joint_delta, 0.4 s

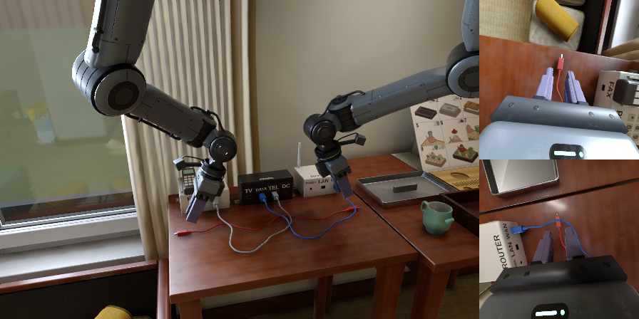R joints 9 17 -52 77 -40 -86 -2, 302 -168 78, 0 -41 -91, -100 0 0, 26. L joints 13 28 -56 76 -49 -77 7, 302 267 63, 0 45 -89, 100 -1 -1, 26. Torso joints 672. Base. Camera -493 269 545, 91 -16 -39, -19 -98 -4

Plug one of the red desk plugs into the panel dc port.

L545501399407598594462500
